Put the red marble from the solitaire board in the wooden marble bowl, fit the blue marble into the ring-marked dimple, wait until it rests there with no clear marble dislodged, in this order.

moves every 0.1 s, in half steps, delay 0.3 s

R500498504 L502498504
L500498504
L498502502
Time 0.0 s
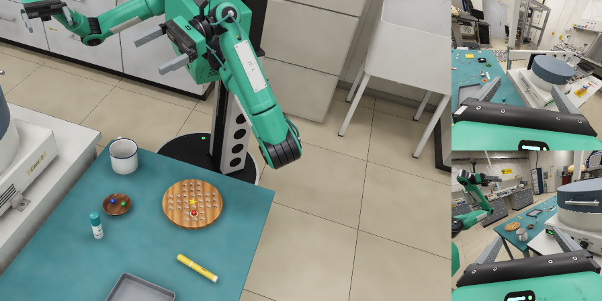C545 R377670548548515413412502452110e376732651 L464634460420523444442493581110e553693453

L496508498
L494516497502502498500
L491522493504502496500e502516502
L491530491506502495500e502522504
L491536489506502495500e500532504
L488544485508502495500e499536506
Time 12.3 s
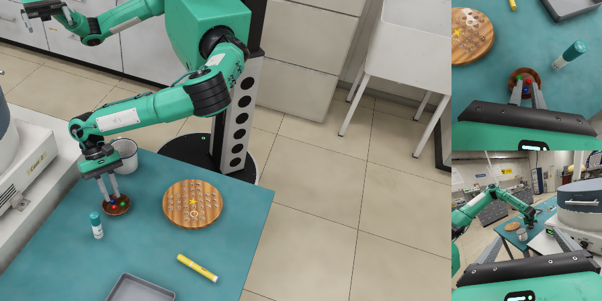C545 R377670548548515413412502452110e376732651 L438738435536581453420501441020e501651453

hold
hold
hold
hold
hold
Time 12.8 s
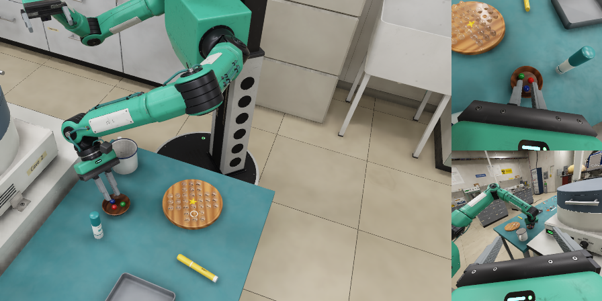C545 R377670548548515413412502452110e376732651 L438738436542579456428500431020e496651454

L502498500
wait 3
L500508500
L500518498
L500518500
L500512502
L500510502
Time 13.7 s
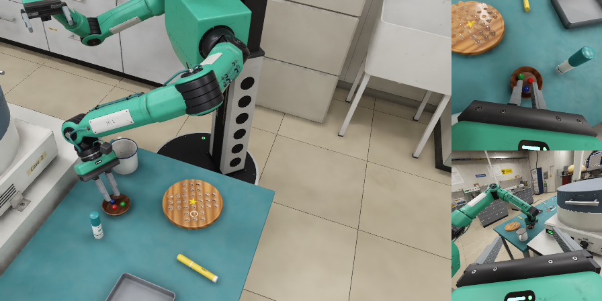C545 R377670548548515413412502452110e376732651 L438739436542579456428500431020e496651454

L502510502
hold
L500500502
L500498502
L500498504500500500496
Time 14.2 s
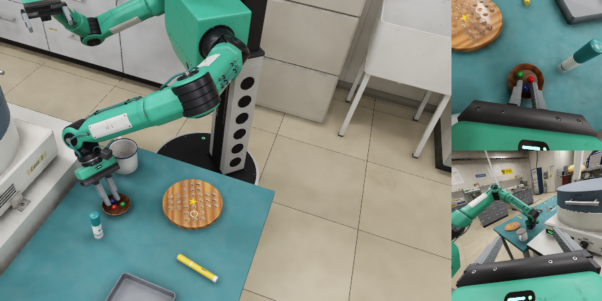C545 R377670548548515413412502452110e376732651 L438743435542579456428500431020e494653454

hold
L502498502
L502498502500500500496
hold
L500496502500500500496
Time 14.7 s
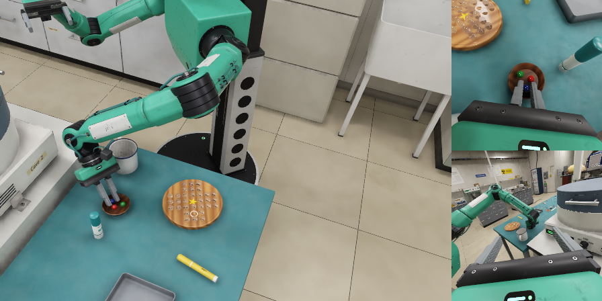C545 R377670548548515413412502452110e376732651 L437744436542579456428500431016e494653454

hold
hold
L502498502
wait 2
L500474502
L502448502e516486500
L512438503500506500500e530480499
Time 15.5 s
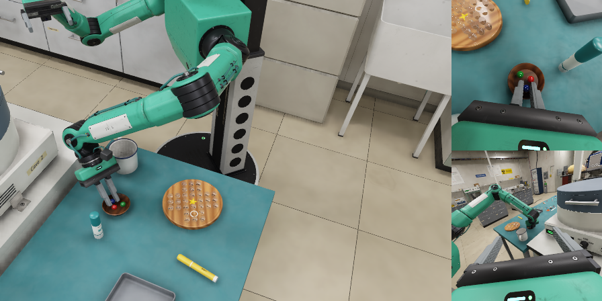C545 R377670548548515413412502452110e376732651 L438744435542579456428500431015e494653454

L526446501498514500500e538470502
L542468498498526500500e551464505
L554486497496534500500
L562498498496538498500
L564500500496538500500
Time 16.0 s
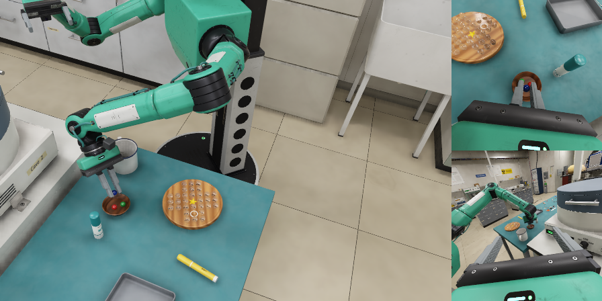C545 R377670548548515413412502452110e376732651 L441733435539579453423500436015e501648454

L564500500498538500500
L564498500498538500500e618552492
L562498500496538498500e628588493
L560498500496536500500
L548498499496528500500
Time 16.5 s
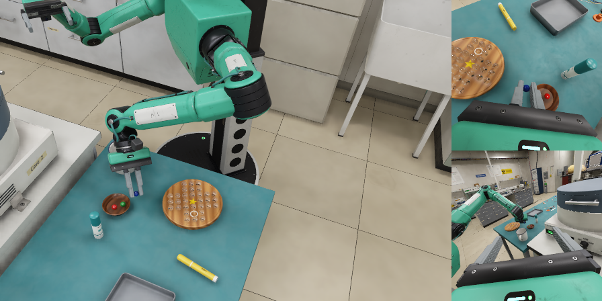C545 R377670548548515413412502452110e376732651 L457733434520578441406498466015e526649452

L530498501496520500500
L522496502496516498500
L524496502496514498500e542670536
L532498501496516500500
L544498500496522498500
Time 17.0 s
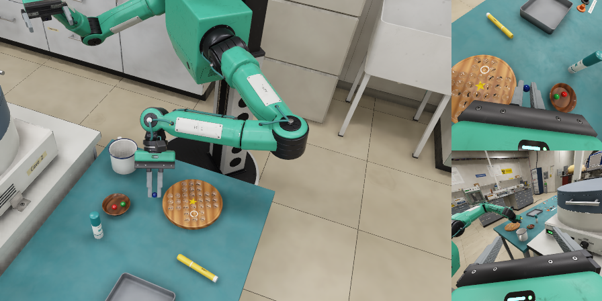C545 R377670548548515413412502452110e376732651 L468733434503577436400498492015e557683454

L558498500496532498500
L564498502496536498500
L566498501496538498500
L564498502496538498500
L564500502496538498500
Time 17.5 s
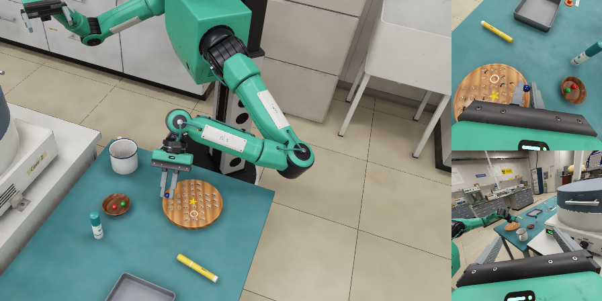C545 R377670548548515413412502452110e376732651 L479734435489576436401498515015e571720469

L563500504496538500500
L559500504496536500500
L551500505496530500500
L539500504496522498500
L520498502498512498500
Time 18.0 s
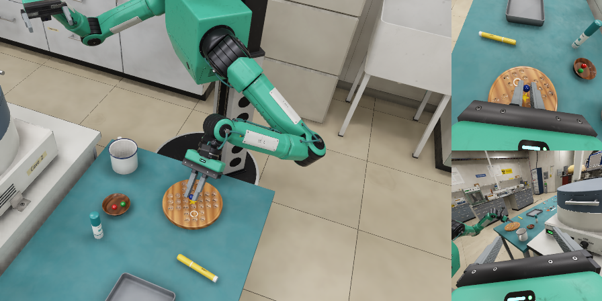C545 R377670548548515413412502452110e376732651 L495734435467574441412499547015e588735497

hold
hold
hold
hold
hold
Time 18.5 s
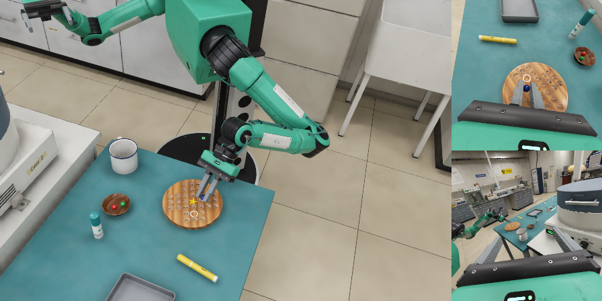C545 R377670548548515413412502452110e376732651 L502734435460573445419500559015e594737509

hold
L500498504
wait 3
L491500489
L481504476
L477506468
L477508472
L486514483
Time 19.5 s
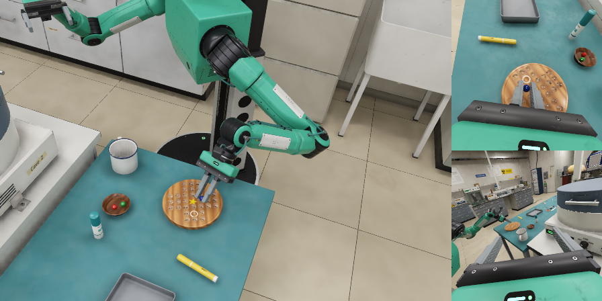C545 R377670548548515413412502452110e376732651 L500735434460573444419500559015e594737508

L493518495
L500518500
L502514502
L502510502
L500508502
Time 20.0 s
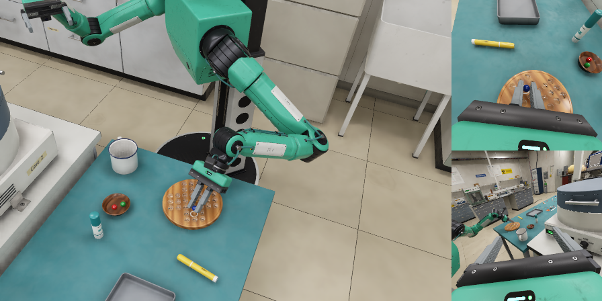C545 R377670548548515413412502452110e376732651 L496739428460573445419500559015e592736502

L500504502
L500500502500502502510
L500498504500502502504
L502498504500500500500
hold
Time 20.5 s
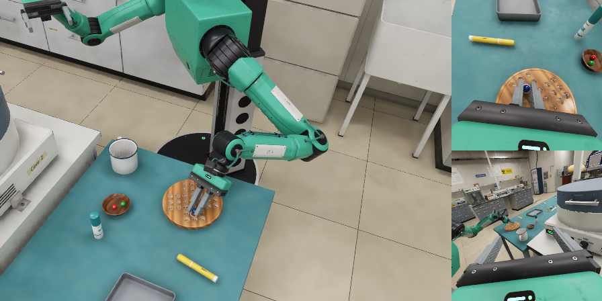C545 R377670548548515413412502452110e376732651 L496742428460573445419500559015e592736504

hold
hold
L500480502
L500462502
L500452504
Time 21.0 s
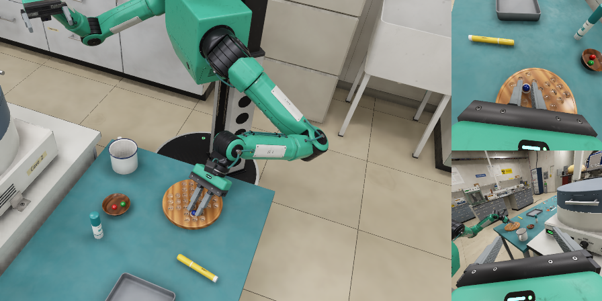C545 R377670548548515413412502452110e376732651 L496742428460573445419500559019e592736504

L505450508
L512444517e495494486
L515436529500500500540
L518432542500500500540
L519436550500500500540
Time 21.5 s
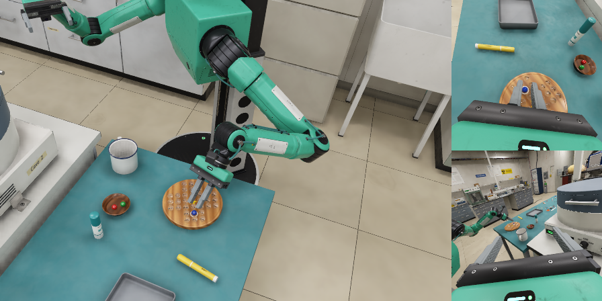C545 R377670548548515413412502452110e376732651 L497732429459573445419500559019e592734500

L515448545500500500540
L509464533500500500540
L506480519500500500522
L503492508
hold
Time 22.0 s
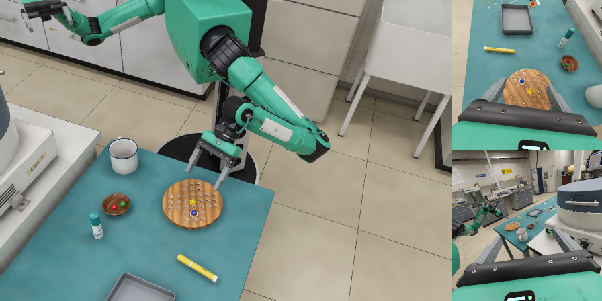C545 R377670548548515413412502452110e376732651 L501717439459573445419500559099e592732499

hold
hold
hold
hold
hold
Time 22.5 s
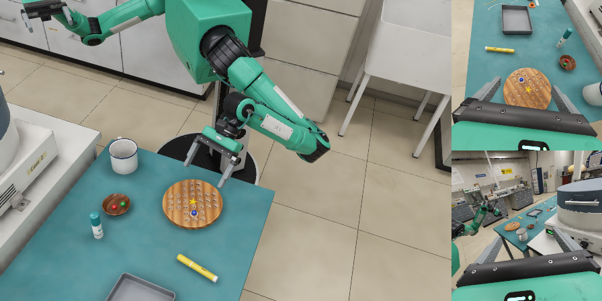C545 R377670548548515413412502452110e376732651 L501715440459573445419500559110e592732499

hold
hold
hold
hold
hold
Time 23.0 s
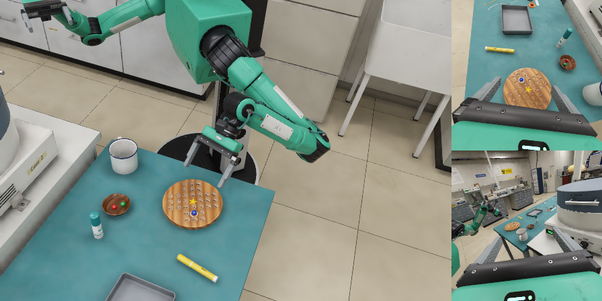C545 R377670548548515413412502452110e376732651 L501715440459573445419500559110e592732499

hold
hold
hold
hold
hold
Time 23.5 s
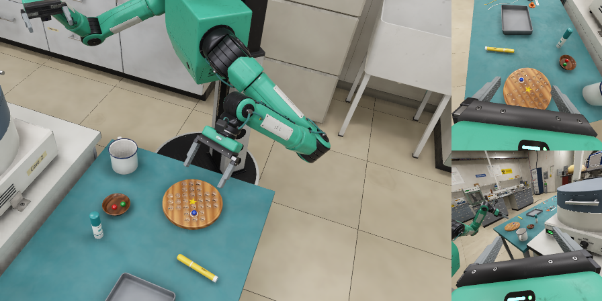C545 R377670548548515413412502452110e376732651 L501715440459573445419500559110e592732499

hold
hold
hold
hold
hold
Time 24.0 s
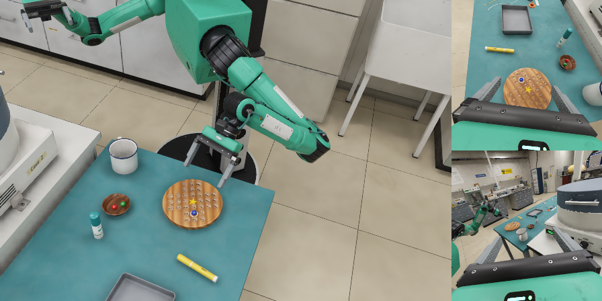C545 R377670548548515413412502452110e376732651 L501715440459573445419500559110e592732499

hold
hold
hold
hold
hold
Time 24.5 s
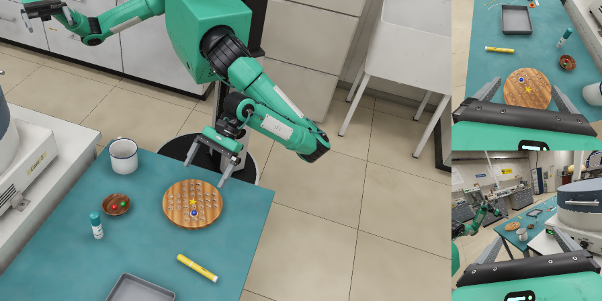C545 R377670548548515413412502452110e376732651 L501715440459573445419500559110e592732499

hold
hold
hold
hold
hold
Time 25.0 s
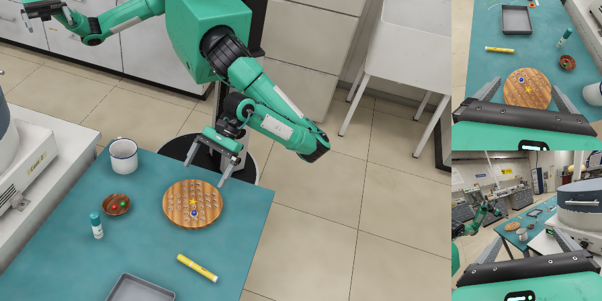C545 R377670548548515413412502452110e376732651 L501715440459573445419500559110e592732499

done
